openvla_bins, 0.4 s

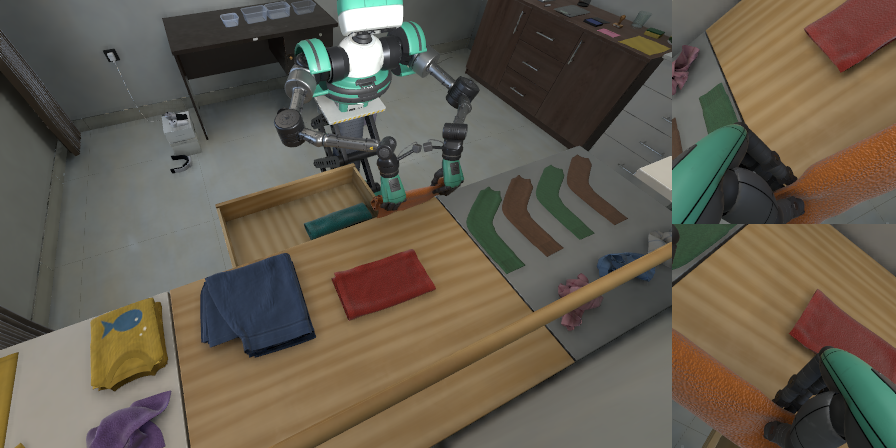R 197 -75 1100, -3 34 94, 36 88 -31, 8, tips 16 26 125, 21 50 125, 3 48 126, -13 48 122, -28 49 109. L 360 -120 1135, -20 40 90, -35 -88 31, 7, tips 16 -26 125, 21 -48 125, 3 -48 126, -12 -47 122, -28 -49 109. Base. Camera 1738, 1 -61 -80

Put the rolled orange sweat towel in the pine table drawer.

114 97 150 129 125 124 0 128 128 128 128 128 128 128 128 128 128 128 128 128 128 128 114 95 152 128 124 124 0 128 128 128 128 128 128 128 128 128 128 128 128 128 128 128 128 128 128
